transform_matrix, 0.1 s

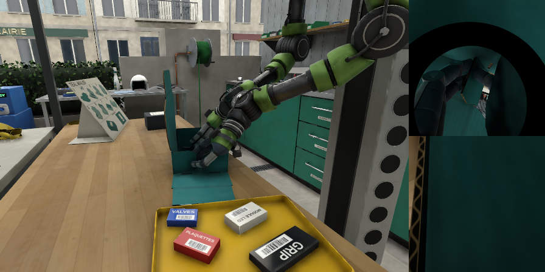R 487 -120 29, 70 9 -71, -2 99 11, 28, tips 0 -24 146, 12 24 147, -12 18 147. L 492 101 31, 73 -18 -65, 1 96 -27, 0, tips 0 3 143, 12 -12 149, -12 -11 147. Base. Camera 491 754 316, -5 -96 -29, -100 6 -2
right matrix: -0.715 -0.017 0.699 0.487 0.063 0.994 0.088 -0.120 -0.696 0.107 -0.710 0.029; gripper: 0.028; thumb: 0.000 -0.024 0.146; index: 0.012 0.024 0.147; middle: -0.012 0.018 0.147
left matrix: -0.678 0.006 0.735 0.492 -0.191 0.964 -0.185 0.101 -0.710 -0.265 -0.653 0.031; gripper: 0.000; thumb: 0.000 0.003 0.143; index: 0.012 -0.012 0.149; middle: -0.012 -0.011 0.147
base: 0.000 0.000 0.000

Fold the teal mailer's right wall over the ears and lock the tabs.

right matrix: -0.720 -0.015 0.693 0.485 0.125 0.981 0.151 -0.125 -0.682 0.195 -0.705 0.029; gripper: 0.000; thumb: 0.000 -0.005 0.139; index: 0.012 0.010 0.143; middle: -0.012 0.005 0.142
left matrix: -0.679 0.008 0.734 0.492 -0.188 0.965 -0.185 0.100 -0.710 -0.264 -0.653 0.029; thumb: 0.000 -0.003 0.141; index: 0.012 0.001 0.143; middle: -0.012 -0.003 0.144
